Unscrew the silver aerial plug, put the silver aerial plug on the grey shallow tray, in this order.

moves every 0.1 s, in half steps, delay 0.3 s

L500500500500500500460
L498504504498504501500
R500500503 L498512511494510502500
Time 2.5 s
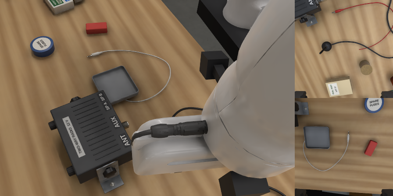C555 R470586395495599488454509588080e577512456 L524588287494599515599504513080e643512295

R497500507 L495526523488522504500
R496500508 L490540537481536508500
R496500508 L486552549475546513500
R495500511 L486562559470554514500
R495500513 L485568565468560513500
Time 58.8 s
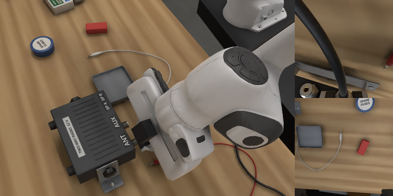C555 R467586402495599488454509588080e577512457 L501643322447584504543532416017e608530313

L500502503541500520510
L500500503533502516500
L498500501516500508500
L500502500496500498500
L501504502476502487500
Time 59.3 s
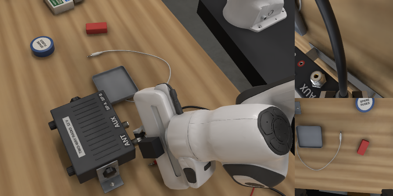C555 R467586402495599488454508588080e577512457 L501643323432567531534566433017e600537285

L500504497463500480500
L500500500457498477500
L502498499460498479500
L502496499464498481500
L500496497466498483500
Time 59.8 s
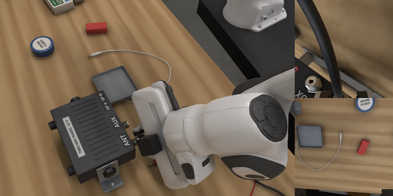C555 R467586402495599488454509588080e577512457 L501645322440578517540548422027e603533296

L500494503466500483500e531500598
L502498499455498478500e530510594
L501500494443498472500
L502496499435500470500
L502496496430500467500
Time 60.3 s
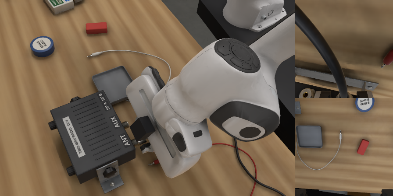C555 R467586402495599488454509588080e577512457 L501644322454589493545516412027e609531317

L502496496430498467500
L500496497437498471500
L500498497448500476473
L500500497463500482500
L500502500477500489500
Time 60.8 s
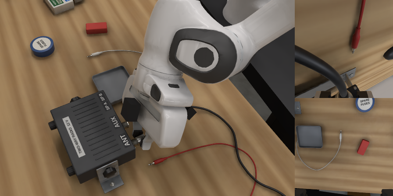C555 R467586402495599488454509588080e577512457 L502643321480578440539450423027e613541340

L500500500489500495500
hold
hold
hold
hold
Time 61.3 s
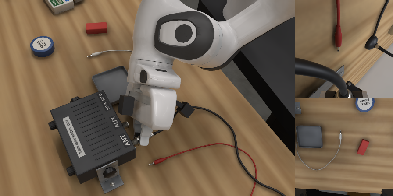C555 R467586402495599488454509588080e577512457 L502643321489563423532429437017e611551348

L500502500508500504500
L500502500520500510500
L500504500536500519500
L498504501546500524500
L500506503557500528500
L498506504565500532500
L498506504568500533500
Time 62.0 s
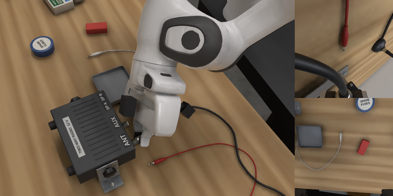C555 R467586402495599488454509588080e577512457 L502643321481576437539447425017e613542341

L499506506564500531500
L498504504553500526500
L500504503540500521500
L500506503532500517500
L500506503530500515500
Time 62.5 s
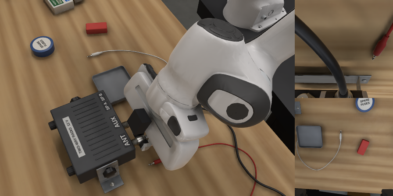C555 R467586402495599488454509588080e577512457 L501643322456589486545508411017e611531323

L500504503532500514500
L501504504536500516500
L501504504538500519500e468542390
L502502506534500517500
L505502507526500513500
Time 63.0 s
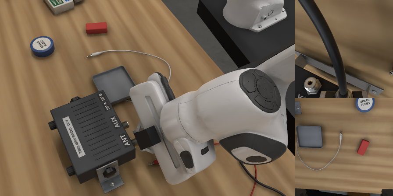C555 R467586401495599488454509588080e577512457 L501643322441579516541546421017e604532298

L505502507515502507500
hold
hold
hold
L502502503500500500510
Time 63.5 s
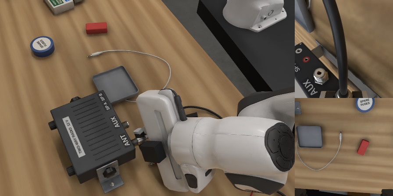C555 R467586401495599488454509588080e577512457 L501643323430562535532571438017e598542277

L500502503499500498500
L498502501491502494500
L498504501480502490500
L500506500468500483500
L499504498463500480500
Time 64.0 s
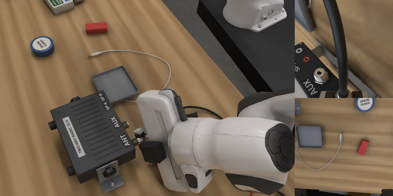C555 R467586402495599488454509588080e577512457 L501643323430562535532571438017e598542277

L500498500462500481500
L502498499464498481500
L501496502467498482500
L502496499468498483500
L500496500466500483500e531504598
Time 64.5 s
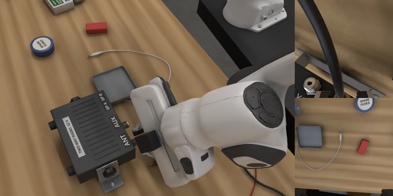C555 R467586401495599488454509588080e577512457 L501644322441579516540546421027e603533297

L500498500456500480500e530512597
L500498497445498475500e527524596
L500496497437498471500
L499496496432500467500
L500494497431500466500
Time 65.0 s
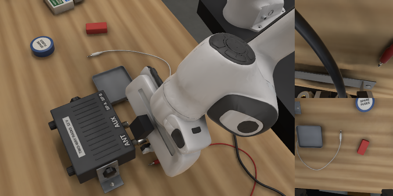C555 R467586402495599488454509588080e577512457 L501644322456589488545510411027e611532324

L502494499436500469500
L502496499447500477473
L502498499461498483500
L500498500477498489500
L500498500497500500500
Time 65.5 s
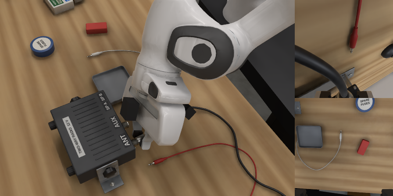C555 R467586402495599488454509588080e577512457 L502643321482576437538446424027e613545345

L498500501518502512500
L498502501536500519500
L498502504549500524500
L498504504561502530500
L498504504566502534500
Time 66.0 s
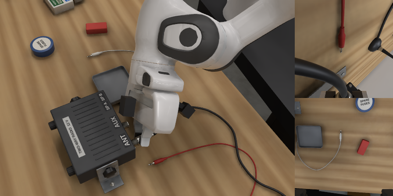C555 R467586402495599488454509588080e577512457 L502643321485568429535436432017e612549348

L498502504561500530500
L498502504556500527500
L498502504549500524500
L497502502541500520500
L498502501534500517500
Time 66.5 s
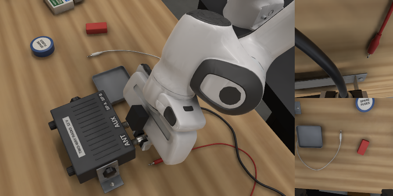C555 R467586402495599488454509588080e577512457 L501644322462589475546495411017e613533330

L498502501532502517500
L498502501530502515500
L498502501536500516500
L500500503540502518500e468538373
L500500503537502518500e471546380
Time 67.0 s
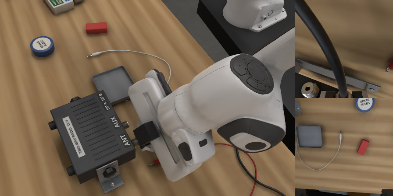C555 R467586401495599488454509588080e577512457 L501644322444582508543537417017e606531307

L501498502530502515500e480546406
L501498502523502511500e486536439
L501500502e492520469
L500500500504500502500e497508490
hold
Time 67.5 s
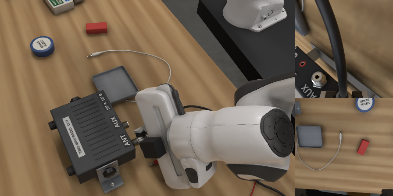C555 R467586402495599488454509588080e577512457 L502643323432566532534567434017e599540279

hold
L508500504496500498500
L516500508492500496500
L518500512487500492500
L516498516480502490500
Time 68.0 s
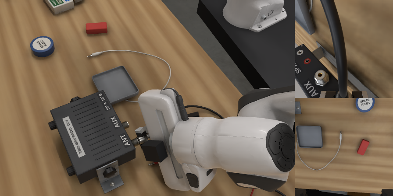C555 R467586401495599488454509588080e577512457 L502643323430562536532572438017e598542275

L512494521472502485500
L508490521467500482500
L505488521468500483500
L504488517472500485500
L503490515476500487500
